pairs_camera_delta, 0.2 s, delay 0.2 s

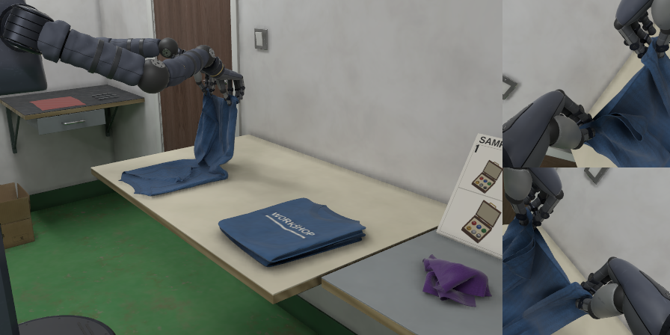R -70 -239 1974, 19 88 43, 57 -46 68, 4, tips 15 34 126, 23 53 126, 4 53 128, -13 48 122, -28 49 109. L -163 -287 2119, 19 88 43, -95 27 -14, 0, tips 15 -40 125, 22 -53 126, 4 -51 126, -13 -47 122, -27 -48 110. Base. Camera 1489, -2 -95 -32

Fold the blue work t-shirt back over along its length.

R: position x=+8 y=-28 z=-5 rotation rx=+0.3 ry=+0.2 rz=-0.6 grip=-4 thumb thumb_x=+1 thumb_y=+25 thumb_z=-10 index index_x=-3 index_y=-14 index_z=-5 middle middle_x=+1 middle_y=-10 middle_z=-5 ring ring_x=+0 ring_y=-1 ring_z=-1 little little_x=+0 little_y=+0 little_z=+0 | L: position x=+8 y=-29 z=-4 rotation rx=+0.6 ry=+0.0 rz=-1.1 thumb thumb_x=+2 thumb_y=-21 thumb_z=-8 index index_x=-2 index_y=+13 index_z=-5 middle middle_x=+0 middle_y=+7 middle_z=-3 ring ring_x=+0 ring_y=+0 ring_z=+0 little little_x=+0 little_y=+0 little_z=+0 | base forward=+0 left=+0 turn_left=+0.0
